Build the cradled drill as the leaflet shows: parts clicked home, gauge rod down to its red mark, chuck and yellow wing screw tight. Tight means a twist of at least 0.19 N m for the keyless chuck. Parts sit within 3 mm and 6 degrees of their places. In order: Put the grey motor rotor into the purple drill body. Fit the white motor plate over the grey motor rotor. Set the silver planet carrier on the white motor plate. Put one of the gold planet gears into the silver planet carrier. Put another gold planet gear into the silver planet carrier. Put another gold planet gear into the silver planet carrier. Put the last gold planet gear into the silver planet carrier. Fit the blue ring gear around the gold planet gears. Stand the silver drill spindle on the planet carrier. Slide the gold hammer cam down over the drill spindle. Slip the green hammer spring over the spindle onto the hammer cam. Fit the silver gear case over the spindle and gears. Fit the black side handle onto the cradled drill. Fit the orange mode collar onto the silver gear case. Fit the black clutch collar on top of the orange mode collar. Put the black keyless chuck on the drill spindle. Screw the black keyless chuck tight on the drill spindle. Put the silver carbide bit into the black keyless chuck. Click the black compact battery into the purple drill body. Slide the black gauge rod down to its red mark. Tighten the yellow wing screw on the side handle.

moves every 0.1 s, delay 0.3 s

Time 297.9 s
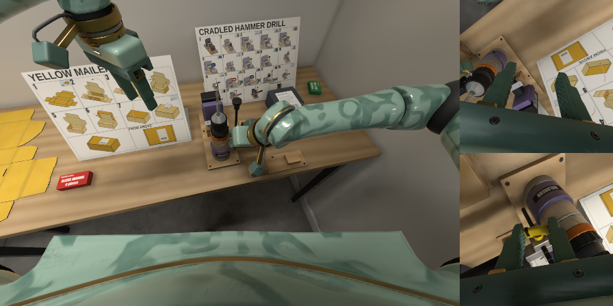C560 R502611321458583535410463479030e595551300 L451566319500600500415500553050e387531290

R498497497492500537500
R499497499493501533500e504490501
R500497500493501531500e495489511
R500498499493500529500
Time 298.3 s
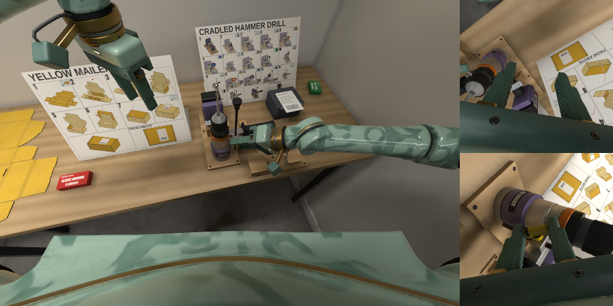C560 R502610321418550526445417487030e612562283 L451566319500600500415500553050e387531290

R501498499494499524500
R501499499495500518512
R501500499497500510500
R501500500
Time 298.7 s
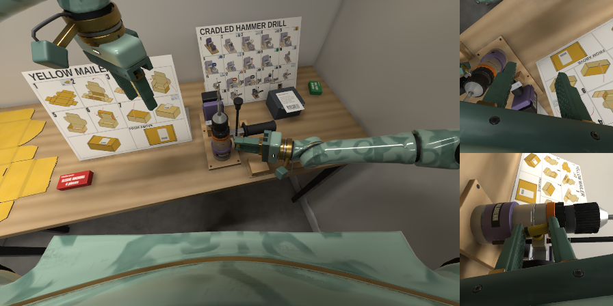C560 R502609320403507523492400497030e611563285 L451566319500600500415500553050e388530290

R499500500500500496500
R499500500502500490500
R499501500504500481500
R500502500506500472500
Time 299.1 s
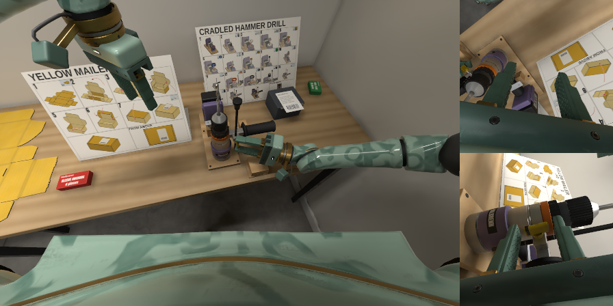C560 R502609321403501523499400500042e609564285 L451566319500600500415500553050e387531290

R499502498507500468500
R500502497507499467500e505510490
R502503498507499466500
R502502501508500464500
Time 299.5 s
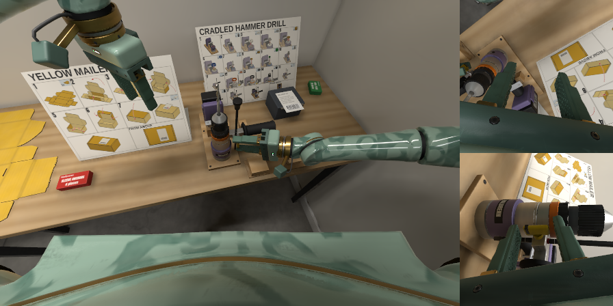C560 R501610321409534525463407492042e614561283 L451566319500600500415500553050e388531290

R502502502509500462500
R503503501509501461500e460476541
R504502501509501461500
R504501502508500464500
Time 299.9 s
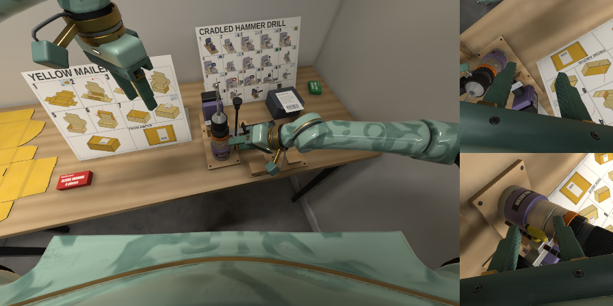C560 R502610321437572530423439482042e607560289 L451566319500600500415500553050e388530290

R503500501507500470500
R502500501505500478500
R502500501503500486500
R502501500501500493500
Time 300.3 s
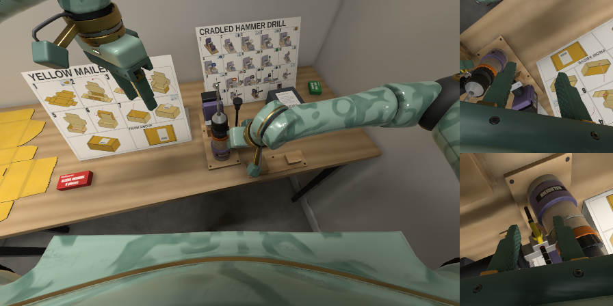C560 R503611321479589541403487478042e587549304 L451566319500600500415500553050e388530290

hold
hold
R500499500500501501464
R499499500499500502500
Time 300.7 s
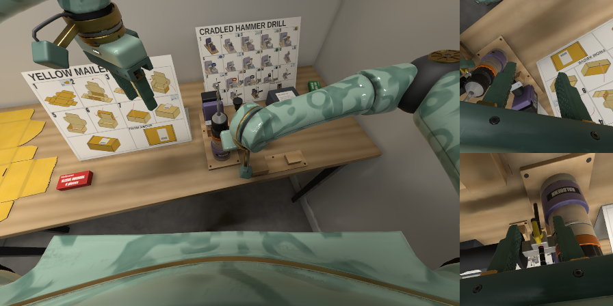C560 R504611321490590543403500478042e580545307 L451566319500600500415500553050e388530290

R500500499499500503500
R499500499499500505500
R499500499498500509500
R499500498497500515500
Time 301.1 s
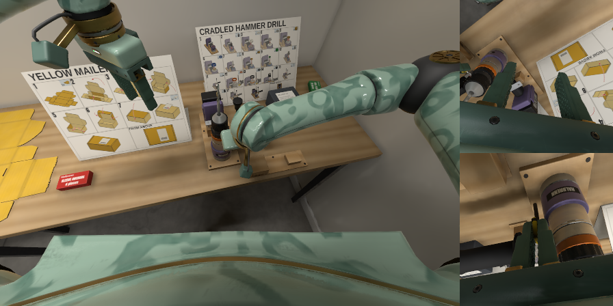C560 R504611321489590542402498478006e580546307 L451566319500600500415500553050e388531290

R498500498495500523500
R497500498493500529500
R497500498492500532500
R497499497492500534500e541521463
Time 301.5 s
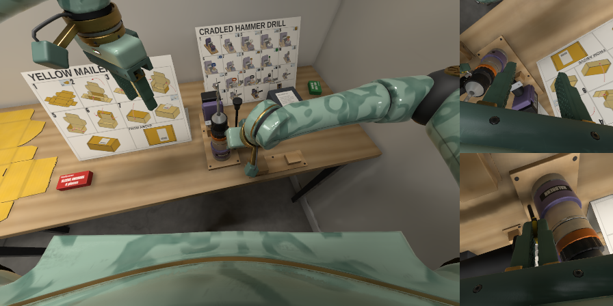C560 R503611321468587538406474478006e593552301 L451566319500600500415500553050e387531290

R497499497491500535500
R497499497491500535500
R497498497492500533500
R498498498493501531500e502485505
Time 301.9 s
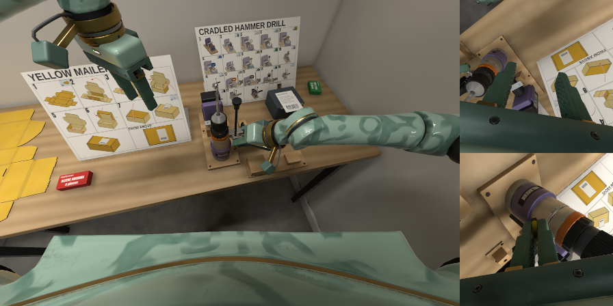C560 R502610321428563529431429484006e610561286 L451566319500600500415500553050e387531290

R499498499494501527500e494485513
R499499499495500522500
R499499498496500518500
R499499498496500515500
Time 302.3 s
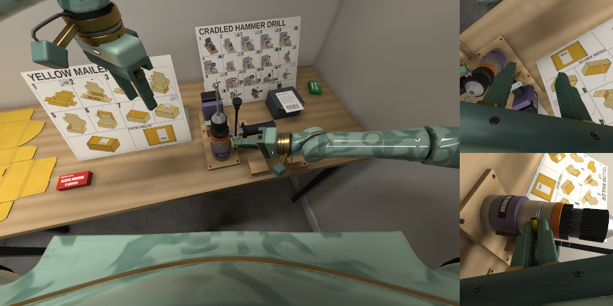C560 R502610321407526524471404493006e613558285 L451566319500600500415500553050e388530290

R499499498497500512500
R500499499498500510500
R500500499498500509500
R500500499498500507500
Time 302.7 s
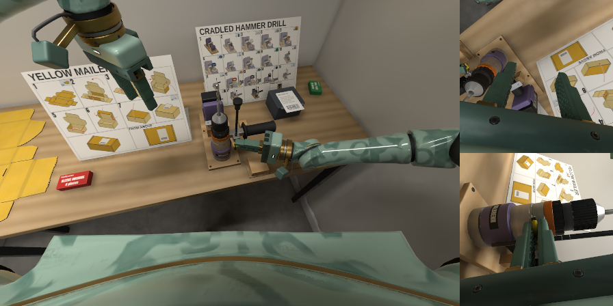C560 R502609321403505523495400499006e610562286 L451566319500600500415500553050e388531290

R500500499498500507500
R500500499499500507500
R500500499499500506500
R500500499499500504500
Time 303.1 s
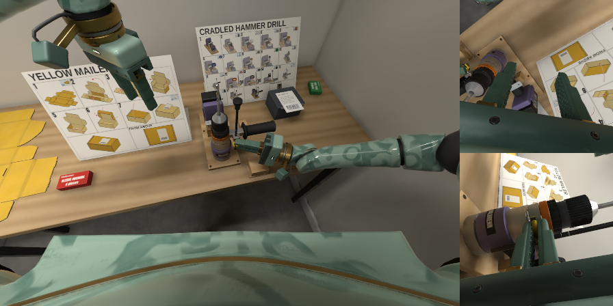C560 R502609321403495523506400502007e608566286 L451566319500600500415500553050e388531290

R500500499499500504500
R500500500500500500500
hold
hold
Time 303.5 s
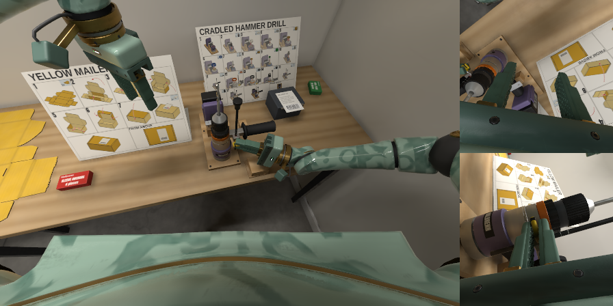C560 R502609321403490523511401502008e607568286 L451566319500600500415500553050e388531290

hold
hold
R500499500500500502518
hold
hold
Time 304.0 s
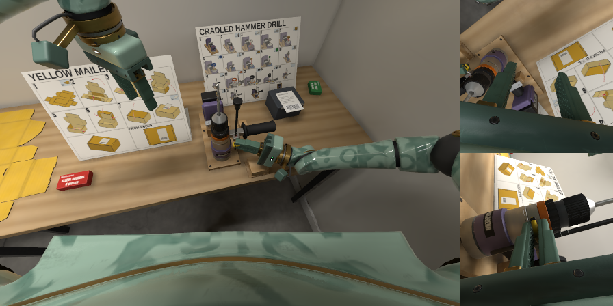C560 R502609321403492523509400502007e607567286 L451566319500600500415500553050e388531290

R500500499
R500500499500500500500
hold
R501499499
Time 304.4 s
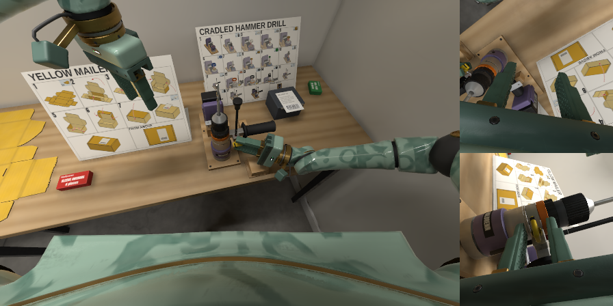C560 R502609321403491523510401502025e607567286 L451566319500600500415500553050e388531290

R508500497
R517501495
R524499494
R527496493
R527490493
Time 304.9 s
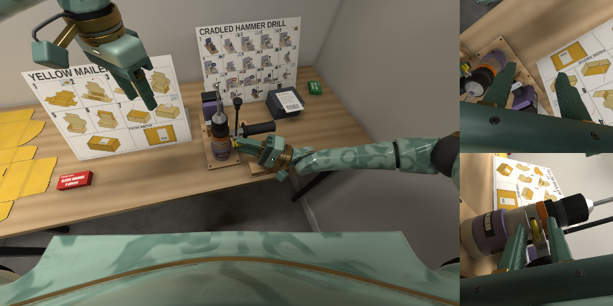C560 R504609320403491523510401502025e610566284 L451566319500600500415500553050e388531290

R527485493
R521486494
R514490496
R507495498
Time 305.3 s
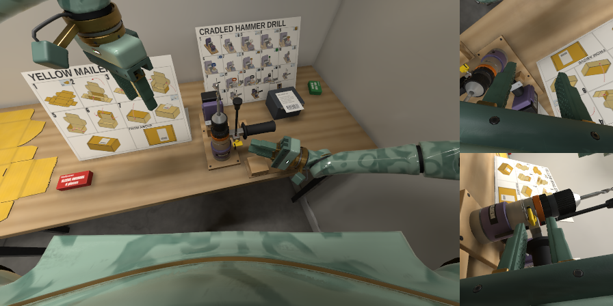C560 R516606317403491524510400502025e618560278 L451566319500600500415500553050e388531290

hold
hold
hold
hold
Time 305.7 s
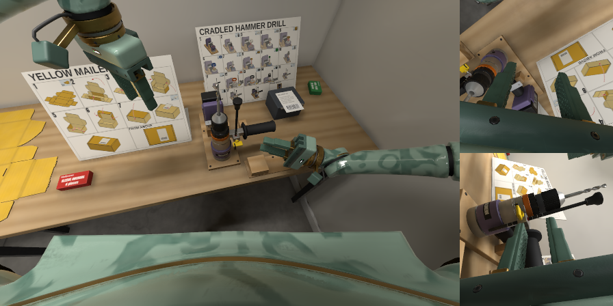C560 R522603316403491523510400502025e621558276 L451566319500600500415500553050e388531290

hold
hold
hold
hold
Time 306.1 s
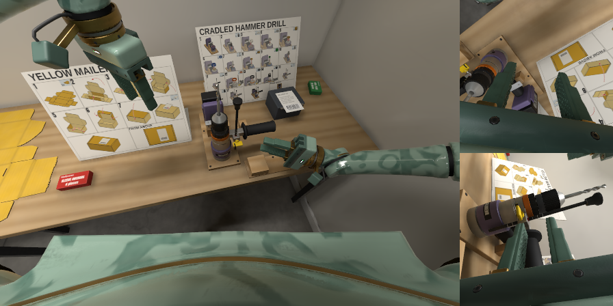C560 R521603316403491523510401502025e620558276 L451566319500600500415500553050e388531290

hold
hold
hold
hold
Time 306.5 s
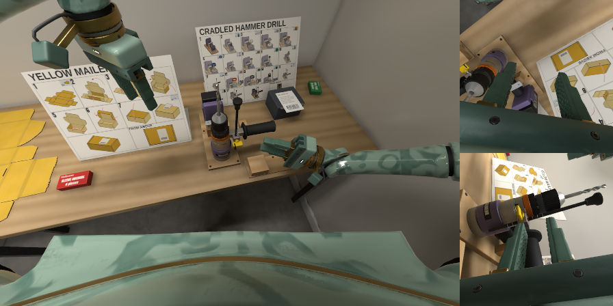C560 R521603316403491523510401502025e620558276 L451566319500600500415500553050e388531290

done
